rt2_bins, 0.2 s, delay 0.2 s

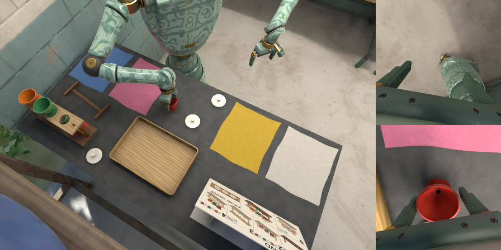R 383 -203 51, 0 0 -100, -82 58 0, 85. L 343 333 85, 0 0 -100, 0 -100 0, 110. Base. Camera 935 -290 1035, -37 12 -92, 35 93 -2

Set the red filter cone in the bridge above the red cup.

0 128 128 127 128 128 128 72 128 128 128 128 128 128 0 128 128 128
